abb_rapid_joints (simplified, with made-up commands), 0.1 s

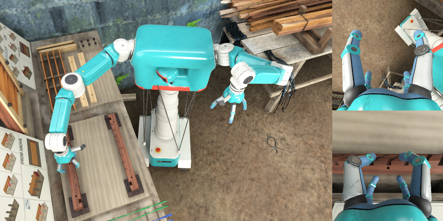R joints 74 59 -68 47 91 -87 26, 584 -486 71, 0 1 -100, 92 -39 -1, 68, tips 0 -41 123, 41 0 123, 0 41 123, -41 0 123. L joints 101 64 -56 99 -66 113 -25, 415 236 343, 0 0 -100, 0 -100 0, 126, tips 0 73 123, 73 0 123, 0 -73 123, -73 0 123. Torso joints 386. Base. Camera 1105 -88 1253, -59 4 -81, -1 100 6
T_ROB_R: MoveAbsJ [74.0,58.7,-67.8,47.1,90.9,-86.6,26.2], v10, fine, tool0;
T_ROB_R: g_MoveTo 68.3;
T_ROB_R: Set_thumb [0.0,-40.9,123.0];
T_ROB_R: Set_index [40.8,0.0,123.0];
T_ROB_R: Set_middle [0.0,40.8,122.7];
T_ROB_R: Set_ring [-40.7,0.0,122.9];
T_ROB_L: MoveAbsJ [100.9,64.2,-55.8,99.3,-65.9,113.1,-25.4], v10, fine, tool0;
T_ROB_L: g_MoveTo 126.1;
T_ROB_L: Set_thumb [0.0,72.7,123.1];
T_ROB_L: Set_index [72.8,0.0,123.1];
T_ROB_L: Set_middle [0.0,-72.8,123.1];
T_ROB_L: Set_ring [-72.8,0.0,123.1];
Set_torso [385.5];
Set_base [0.0,0.0,0.0];

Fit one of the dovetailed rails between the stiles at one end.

T_ROB_R: MoveAbsJ [76.5,64.9,-68.8,54.7,93.4,-89.6,31.1], v400, fine, tool0;
T_ROB_R: g_MoveTo 68.4;
T_ROB_R: Set_thumb [0.0,-41.1,123.0];
T_ROB_R: Set_index [40.5,0.0,122.8];
T_ROB_R: Set_middle [0.0,41.9,122.6];
T_ROB_R: Set_ring [-41.3,0.0,122.9];
T_ROB_L: MoveAbsJ [100.7,64.3,-55.8,99.6,-65.9,112.9,-25.3], v20, fine, tool0;
Set_torso [387.0];
Set_base [0.1,0.0,0.0];
